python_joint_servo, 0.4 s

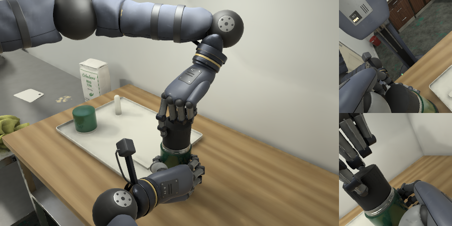R joints 25 27 -67 115 -31 -62 143, 511 19 104, 55 74 -39, 81 -58 4, 65, tips 21 9 125, 23 89 125, 5 88 125, -12 84 121, -28 84 109. L joints 92 5 -95 52 125 -110 -123, 519 25 203, -1 1 -100, 100 9 0, 41, tips 14 -10 124, 16 -86 126, 6 -45 62, -10 -43 56, -22 -42 51. Torso joints 678. Base. Camera 207 -353 533, 52 68 -52, 80 -60 2
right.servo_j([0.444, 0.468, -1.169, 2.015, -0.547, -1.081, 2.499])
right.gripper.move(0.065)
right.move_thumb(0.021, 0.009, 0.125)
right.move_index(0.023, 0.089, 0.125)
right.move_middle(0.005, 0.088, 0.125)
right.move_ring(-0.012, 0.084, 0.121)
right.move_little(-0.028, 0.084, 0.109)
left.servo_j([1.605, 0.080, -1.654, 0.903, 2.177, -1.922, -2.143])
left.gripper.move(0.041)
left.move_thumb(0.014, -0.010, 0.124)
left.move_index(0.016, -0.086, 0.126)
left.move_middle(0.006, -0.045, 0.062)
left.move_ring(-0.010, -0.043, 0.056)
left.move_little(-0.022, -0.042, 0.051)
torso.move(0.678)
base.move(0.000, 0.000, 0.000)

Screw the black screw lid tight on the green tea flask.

right.servo_j([0.437, 0.467, -1.173, 1.997, -0.545, -1.072, 2.508])
right.gripper.move(0.050)
right.move_thumb(0.020, 0.061, 0.108)
right.move_index(0.021, 0.058, 0.121)
right.move_middle(0.005, 0.070, 0.122)
right.move_ring(-0.012, 0.077, 0.120)
left.servo_j([1.598, 0.281, -1.640, 1.141, 2.262, -1.569, -1.634])
left.gripper.move(0.051)
left.move_thumb(0.015, -0.001, 0.124)
left.move_index(0.016, -0.091, 0.126)
left.move_middle(0.006, -0.042, 0.072)
left.move_ring(-0.010, -0.040, 0.064)
left.move_little(-0.021, -0.039, 0.058)
torso.move(0.682)
